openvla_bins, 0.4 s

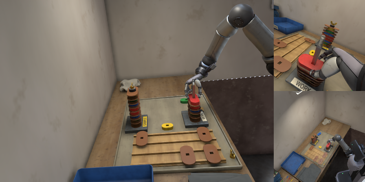R 275 26 1138, 5 99 -16, -99 7 10, 26, tips 12 12 104, 12 65 106, 5 38 53, -8 36 47. Base. Camera 622, -11 -92 -38

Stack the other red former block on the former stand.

124 83 118 128 128 128 131 128 120 128 128 137 128 128 127 132 128 127 131 128 128 128
